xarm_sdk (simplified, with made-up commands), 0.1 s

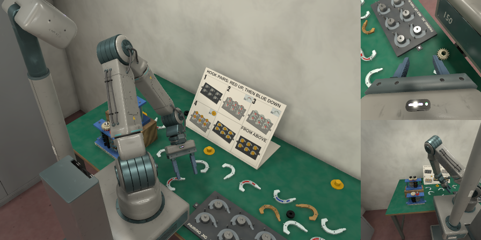R 293 -2 926, -29 -60 -75, -90 44 0, 59. Base. Camera -367 -591 1971, 55 52 -66, 68 -73 -1
arm.set_servo_cartesian([292.7, -1.8, 925.8, -179.7, -41.8, -116.4])
arm.set_gripper_position(457)
base.move(0.0, 0.0, 0.0)

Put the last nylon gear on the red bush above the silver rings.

arm.set_servo_cartesian([292.8, -1.8, 925.8, -179.7, -41.7, -116.4])
base.move(-49.8, -0.2, 0.3)
